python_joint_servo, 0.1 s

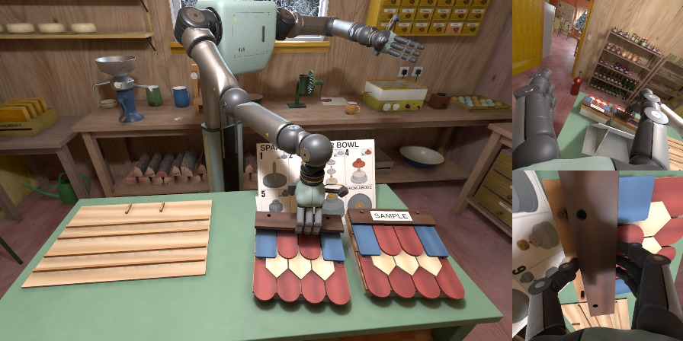R joints 49 5 7 43 -1 -94 39, 706 -304 140, -3 4 -100, 69 -72 -5, 49, tips 0 -34 144, 23 33 147, 0 33 147, -23 33 146. L joints 51 86 -54 124 -2 -5 -166, 626 265 542, 84 -54 -7, -50 -81 30, 126, tips 0 76 145, 23 -74 147, 0 -74 147, -23 -74 147. Torso joints 897. Base. Camera 1009 -777 654, -62 57 -54, 68 74 0
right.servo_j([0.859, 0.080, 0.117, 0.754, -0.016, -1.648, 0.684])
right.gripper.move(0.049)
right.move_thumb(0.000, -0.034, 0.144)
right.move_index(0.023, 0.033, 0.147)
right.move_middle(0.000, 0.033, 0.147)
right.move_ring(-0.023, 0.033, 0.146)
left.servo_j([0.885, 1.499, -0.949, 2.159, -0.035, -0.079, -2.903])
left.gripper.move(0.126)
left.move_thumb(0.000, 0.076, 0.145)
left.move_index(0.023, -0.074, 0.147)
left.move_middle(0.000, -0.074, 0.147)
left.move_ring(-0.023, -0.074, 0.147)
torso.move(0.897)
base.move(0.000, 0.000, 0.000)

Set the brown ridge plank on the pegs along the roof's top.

right.servo_j([0.832, 0.070, 0.117, 0.809, -0.012, -1.674, 0.687])
right.gripper.move(0.035)
right.move_thumb(0.000, -0.004, 0.134)
right.move_index(0.023, 0.016, 0.143)
right.move_middle(0.000, 0.016, 0.143)
right.move_ring(-0.023, 0.015, 0.142)
left.servo_j([0.884, 1.500, -0.949, 2.160, -0.034, -0.078, -2.903])
